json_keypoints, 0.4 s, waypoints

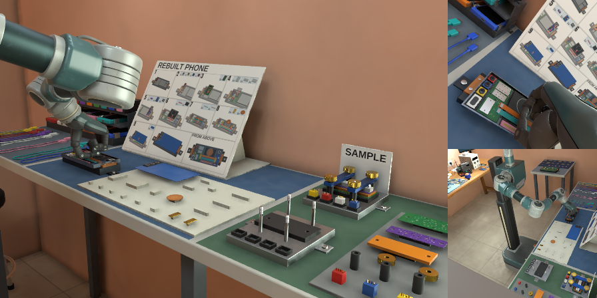R 517 112 22, 0 0 -100, 100 0 0, 0, tips 18 40 106, 19 52 107, 6 44 74, -10 40 66, -21 39 60. Base. Camera -48 -876 332, 72 65 -25, 68 -74 1
{"arm": {"points": [517.6, 112.1, 142.2, 507.4, 111.8, 22.2, 527.4, 111.8, 22.1], "thumb": [17.7, 39.6, 106.5], "index": [19.5, 51.8, 107.4], "middle": [5.8, 43.5, 73.8], "ring": [-9.6, 40.0, 65.5], "little": [-21.4, 39.0, 59.7]}, "base": [0.0, 0.0, 0.000]}

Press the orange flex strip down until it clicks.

{"arm": {"points": [517.4, 107.7, 120.2, 505.8, 107.7, 0.3, 525.8, 107.6, 0.0], "thumb": [18.6, 46.5, 102.7], "index": [20.5, 44.2, 103.7], "middle": [5.8, 43.6, 70.8], "ring": [-9.6, 40.0, 62.6], "little": [-20.4, 39.0, 56.7]}, "base": [-0.1, -0.5, 0.000]}
